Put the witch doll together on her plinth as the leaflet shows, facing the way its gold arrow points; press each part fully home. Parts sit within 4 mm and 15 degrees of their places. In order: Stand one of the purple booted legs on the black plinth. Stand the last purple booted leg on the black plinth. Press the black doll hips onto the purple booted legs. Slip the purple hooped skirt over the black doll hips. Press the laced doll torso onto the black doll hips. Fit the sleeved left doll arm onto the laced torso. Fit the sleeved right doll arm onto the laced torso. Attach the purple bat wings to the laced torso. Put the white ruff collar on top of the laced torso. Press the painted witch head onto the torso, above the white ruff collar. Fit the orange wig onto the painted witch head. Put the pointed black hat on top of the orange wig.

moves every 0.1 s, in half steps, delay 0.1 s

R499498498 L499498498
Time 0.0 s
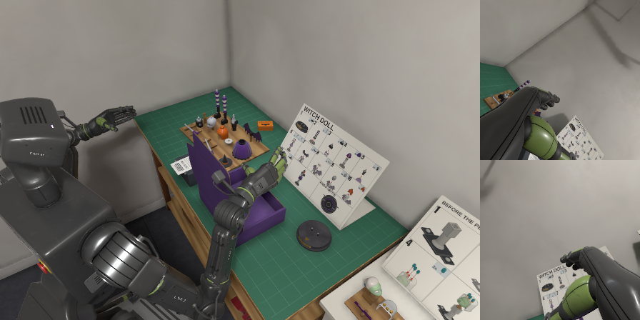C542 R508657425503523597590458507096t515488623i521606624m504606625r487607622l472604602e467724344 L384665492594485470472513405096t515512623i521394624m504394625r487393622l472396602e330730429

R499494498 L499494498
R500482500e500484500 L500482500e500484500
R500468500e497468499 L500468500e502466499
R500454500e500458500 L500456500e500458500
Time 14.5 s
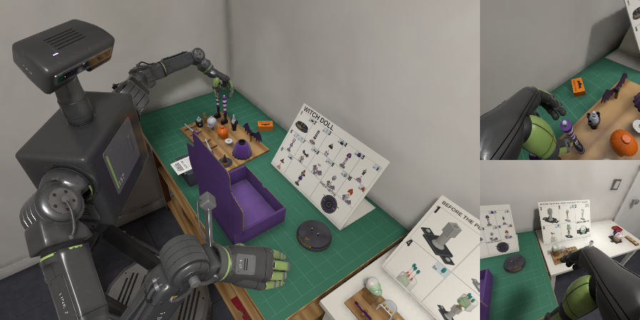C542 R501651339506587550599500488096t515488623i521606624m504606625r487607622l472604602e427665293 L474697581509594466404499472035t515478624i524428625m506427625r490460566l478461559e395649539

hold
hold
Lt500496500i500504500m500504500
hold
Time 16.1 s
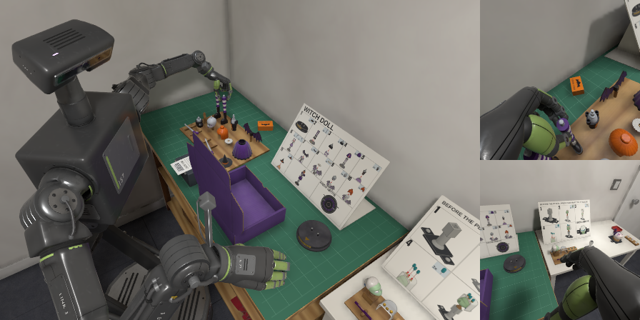C542 R500651339506587550599500488096t515488623i521606624m504606625r487607622l472604602e427665293 L474699581509594466404499472015t515471624i524440625m506442625r490460566l478461559e394649539

Lt501488497i499506499m500501498r500500497l501499498
Lt500490498i499504499
Lt501491498i499505499m500504499r500500497l501499497
Lt501490497i499506498m500505498r500500497
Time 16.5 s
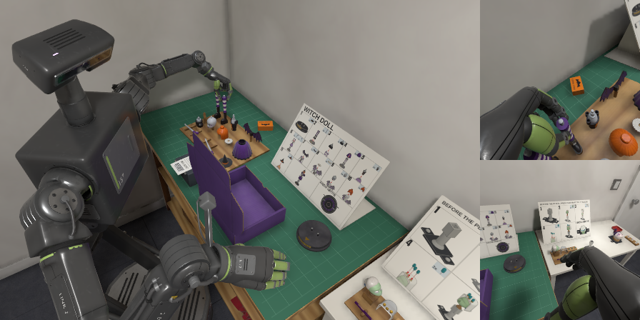C542 R500651339506587550599500488096t515488623i521606624m504606625r487607622l472604602e427665293 L474699581509594466404499472012t515468624i524440625m506441625r490460564l479460557e395649539

L498494497t501489497m500506498r500500497l500500498
L498482497t501488497i499507498r500500497l500500498
L499466498r500500497l500500498
L499458498l500499498
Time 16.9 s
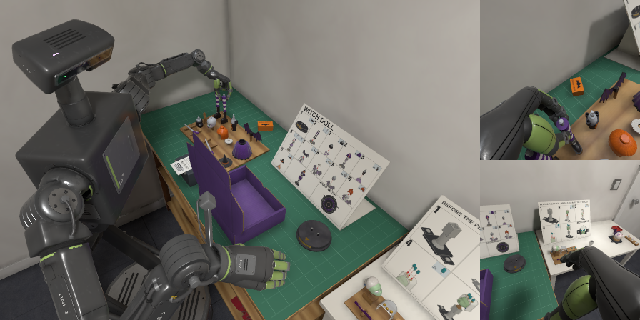C542 R500651339506587550599500488096t515488623i521606624m504606625r487607622l472604602e427665293 L474697580509594466404499472012t515468624i524441626m506442625r490460560l479460555e394649539

L499458498r500499497l500499498
L499472498
Lm499506497l500499498
Lt502488496r499499499
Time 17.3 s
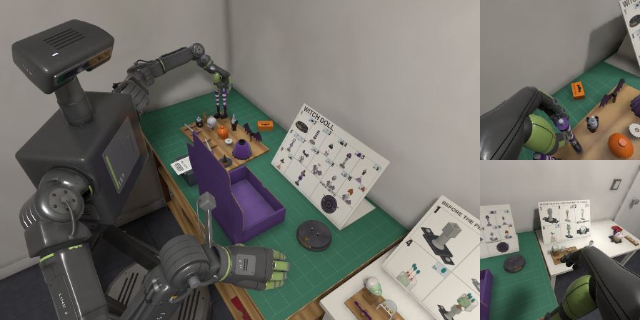C542 R500651339506587550599500488096t515488623i521606624m504606625r487607622l472604602e427665293 L474690580509594466404499472012t515468624i524441626m506442625r490459557l478459552e394647539

hold
L499492498
L498466497t502489497m500506498r500499499
L501438493
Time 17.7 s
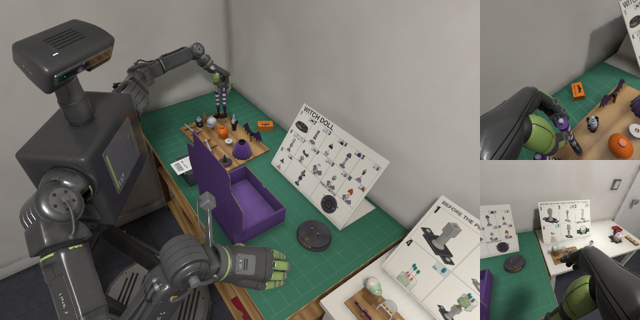C542 R500651339506587550599500488096t515488623i521606624m504606625r487607622l472604602e427665293 L474689581509594466404499472011t515468624i524441626m506442625r490458556l478458551e394646539

L508418477500498500500
L519414457e493492499
L531438432500498500500t501487496i498508497e492502498
L541468413500498500500t501486496i498509497m500506497
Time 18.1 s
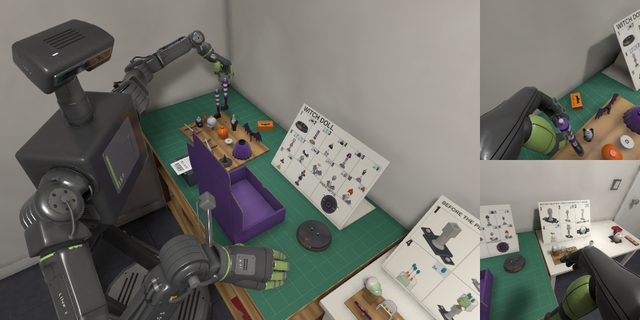C542 R500651339506587550599500488096t515488623i521606624m504606625r487607622l472604602e427665293 L477672574510594466404500471011t516468624i524441626m506443625r490457556l478458551e392644540

L547488403500498500500t502484495m500507496
L546496398t502483495i498509497
L545498399499498498500
L545498399t502486496i498508497m500506497e511496503
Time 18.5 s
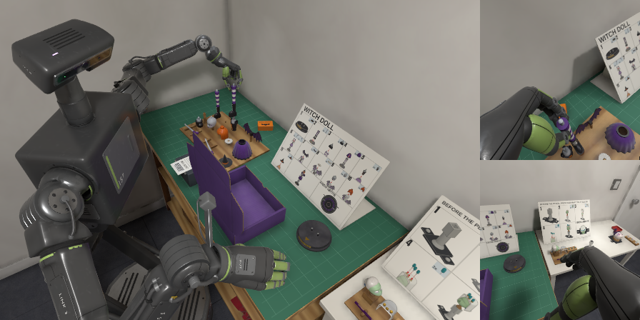C542 R500651339506587550599500488096t515488623i521606624m504606625r487607622l472604602e427665293 L488670553510594467405499470011t515468624i524441626m506443625r490457556l478458551e390643539

L546498401t502485495i498509497m499507497e524496505
L547496400500498500500t501489497i498507498m499505498
L547496400
L545498399499498498500i499508497m500505498
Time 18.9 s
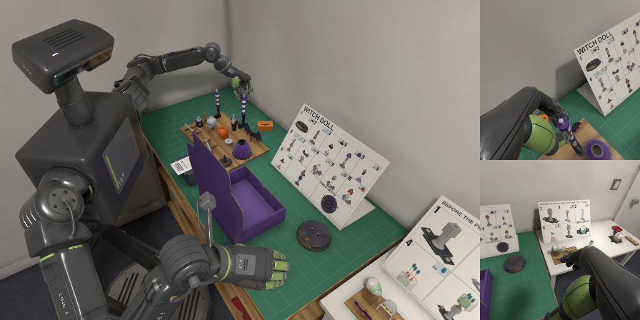C542 R500651339506587550599500488096t515488623i521606624m504606625r487607622l472604602e427665293 L498670531510594467405499469011t515468624i524441626m506443625r490457556l478458551e394641541

L545498399497498499500
L546496401
L546496401500498500500
L544498402500496500500
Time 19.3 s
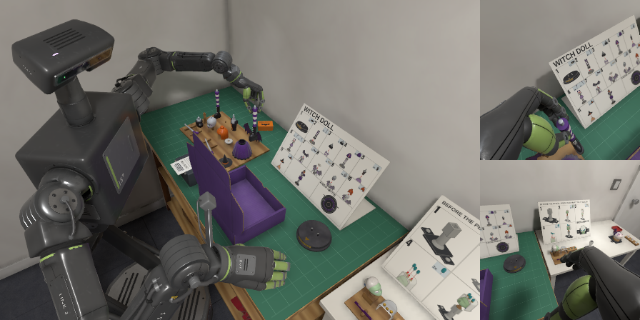C542 R501651339506587550599500488096t515488623i521606624m504606625r487607622l472604602e427665293 L509670509511594466405499468011t515468624i524441625m506443625r490457556l478458551e406634542

L543498400
R496498497 L543498400499498498500
L546496401499498498500e593456473
L546496401e600456462
